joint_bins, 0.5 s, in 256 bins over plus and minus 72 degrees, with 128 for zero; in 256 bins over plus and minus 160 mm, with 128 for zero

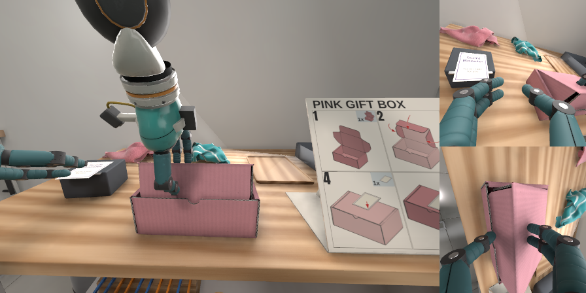R joints 141 14 -123 98 -86 43 -70, 471 79 130, 47 -1 -88, 88 -2 47, 52, tips 0 -37 145, 12 32 147, -12 32 146. L joints 7 35 13 130 -132 59 -76, 482 297 136, 85 -33 -42, -23 -94 27, 30, tips 0 24 145, 12 -23 147, -12 -23 147. Torso joints 470. Base. Head 0 15. Camera 201 0 250, 97 0 -26, 0 -100 0

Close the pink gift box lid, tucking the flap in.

108 137 146 104 164 150 78 93 128 129 128 128 127 127 128 127 127 130 111 131 129 111 135 155 60 128 128 128 128 128 128 128 128 128 128 128 128 128 128 128
